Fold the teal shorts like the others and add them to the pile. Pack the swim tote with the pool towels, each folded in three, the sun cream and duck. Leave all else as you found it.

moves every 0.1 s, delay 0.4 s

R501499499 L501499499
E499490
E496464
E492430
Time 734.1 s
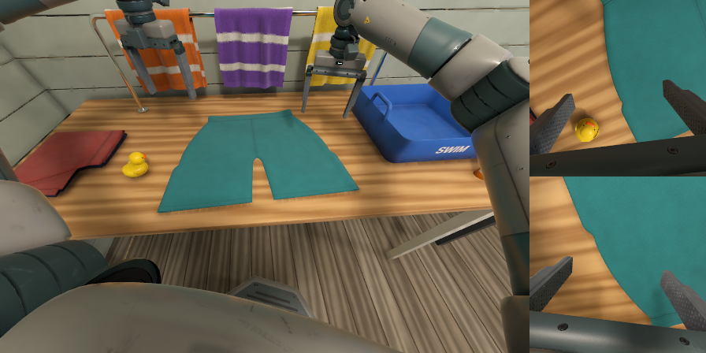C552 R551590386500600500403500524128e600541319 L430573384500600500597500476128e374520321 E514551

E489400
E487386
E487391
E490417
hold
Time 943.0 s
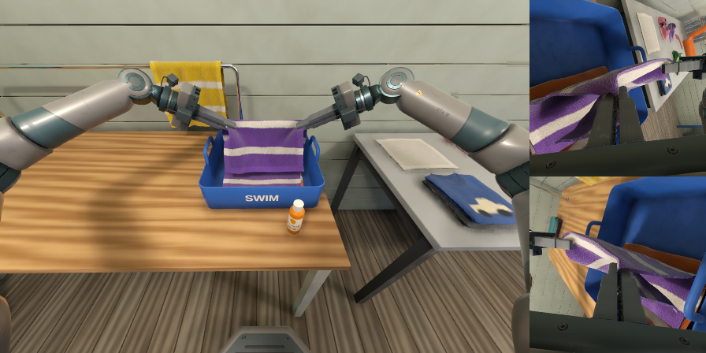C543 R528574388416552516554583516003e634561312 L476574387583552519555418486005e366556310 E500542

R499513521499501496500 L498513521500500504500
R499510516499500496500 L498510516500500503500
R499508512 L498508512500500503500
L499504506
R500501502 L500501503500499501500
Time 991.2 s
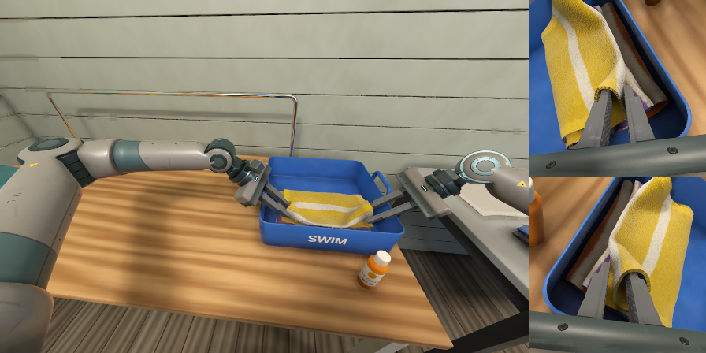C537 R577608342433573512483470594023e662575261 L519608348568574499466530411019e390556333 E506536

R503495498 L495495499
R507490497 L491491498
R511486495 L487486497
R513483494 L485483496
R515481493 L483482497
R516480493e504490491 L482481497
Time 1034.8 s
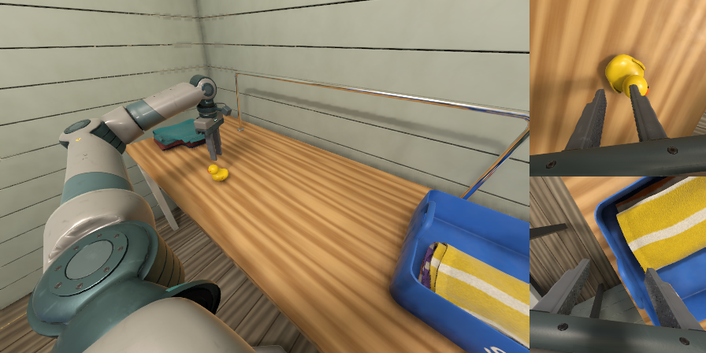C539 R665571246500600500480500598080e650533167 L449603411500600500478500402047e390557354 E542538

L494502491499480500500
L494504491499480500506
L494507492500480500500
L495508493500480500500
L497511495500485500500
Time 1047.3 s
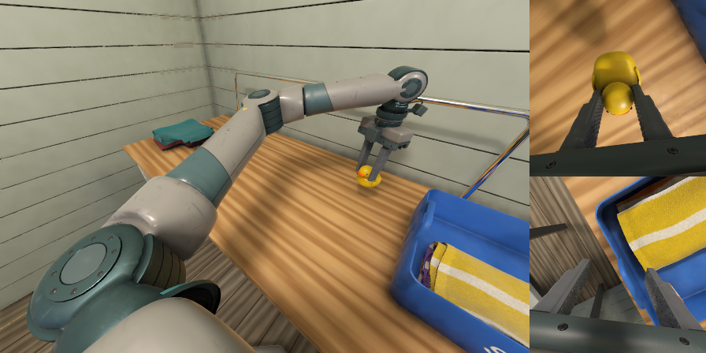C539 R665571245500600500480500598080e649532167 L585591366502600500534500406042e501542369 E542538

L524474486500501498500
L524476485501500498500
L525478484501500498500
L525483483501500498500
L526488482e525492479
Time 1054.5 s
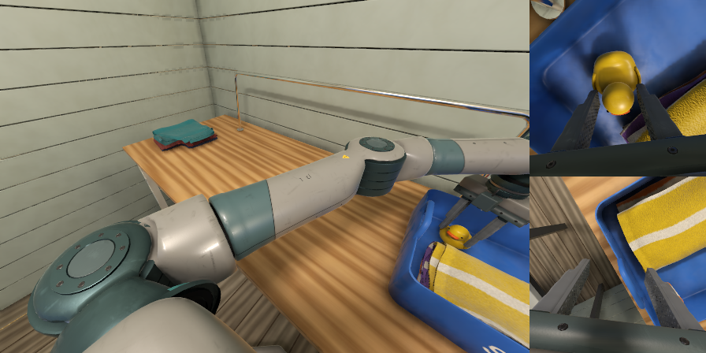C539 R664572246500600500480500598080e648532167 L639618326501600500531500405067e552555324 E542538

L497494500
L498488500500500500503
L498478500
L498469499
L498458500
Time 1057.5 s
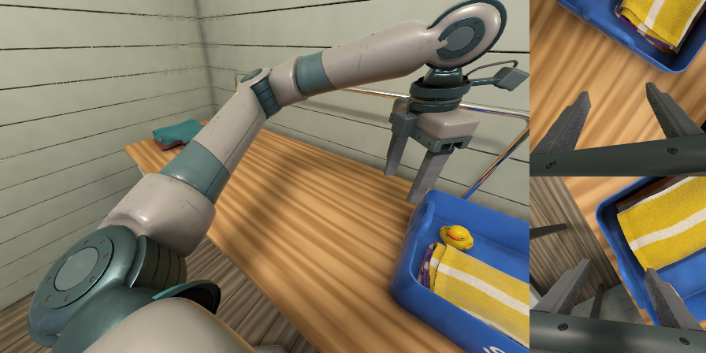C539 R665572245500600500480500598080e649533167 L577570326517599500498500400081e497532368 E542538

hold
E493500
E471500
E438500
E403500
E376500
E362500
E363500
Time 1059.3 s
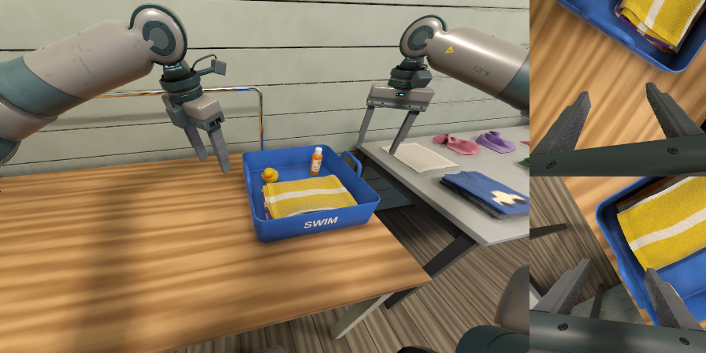C539 R585572371500600500409500542080e639532311 L468570347510599513579500439081e387532308 E488538

hold
hold
hold
hold
hold
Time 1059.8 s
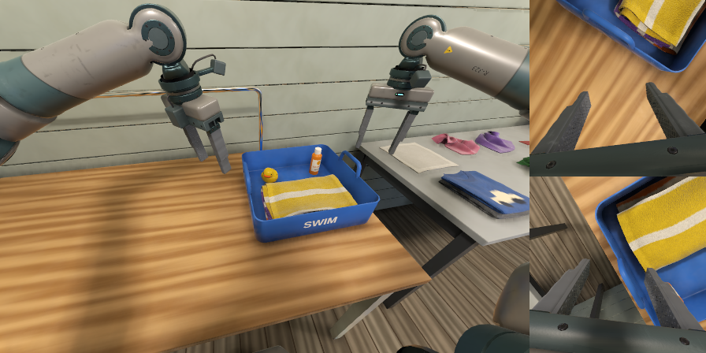C539 R585572371500600500409500541080e639532311 L468570347510599513579500439081e387532308 E488538

hold
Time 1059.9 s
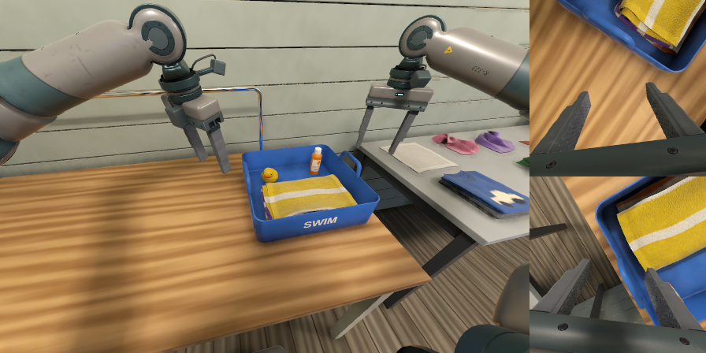C539 R585572371500600500409500541080e639532311 L468570347510599513579500439081e387532308 E488538

hold
hold
hold
hold
hold
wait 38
done
